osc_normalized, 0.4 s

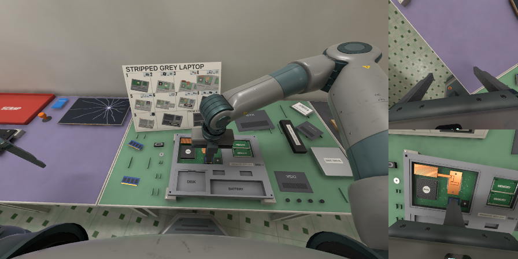R 385 -46 50, 1 -1 -100, 0 -100 1, 0. L 252 551 124, 0 0 -100, 87 -50 0, 128. Base. Camera 125 4 559, 62 2 -78, 3 -100 0

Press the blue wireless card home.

[0.005, -0.001, 0.192, 0.000, 0.000, 0.000, 1.00, 0.004, 0.001, -0.002, 0.000, 0.000, 0.000, -1.00, 0.000, 0.000, 0.000]
